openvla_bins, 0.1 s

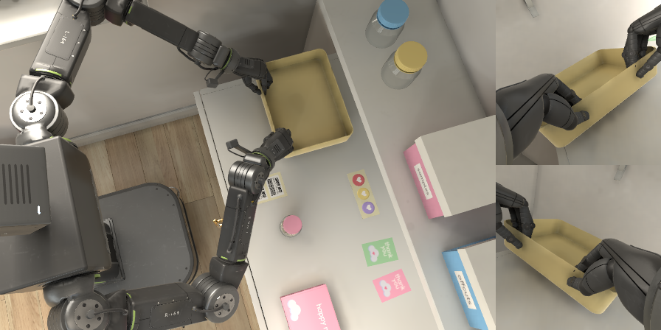R 75 -85 1177, 2 -30 95, 83 -53 -19, 0, tips 14 30 104, 16 42 105, 4 40 103, -11 38 102, -23 40 92. L 39 -202 1205, 31 50 81, -95 13 28, 0, tips 14 -32 104, 18 -44 106, 3 -41 103, -10 -39 103, -23 -41 92. Camera 1203, 0 -22 -97

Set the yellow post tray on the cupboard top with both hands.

139 128 132 127 127 129 0 128 128 128 128 128 128 128 128 128 128 128 128 128 128 128 139 127 133 129 127 129 1 128 128 128 128 128 128 128 128 128 128 128 128 128 128 128
